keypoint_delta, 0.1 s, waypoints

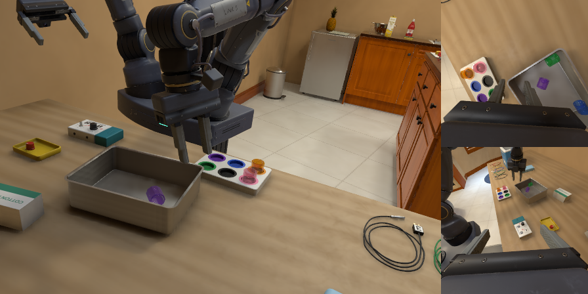R -387 151 899, 68 56 -47, -63 11 -77, 110. L -16 280 571, 24 97 -3, -81 18 -56, 40. Camera 1202, 5 42 91, 99 -11 0

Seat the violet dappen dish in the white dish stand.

R500500500499500500499500500 L489503437429496559440511543
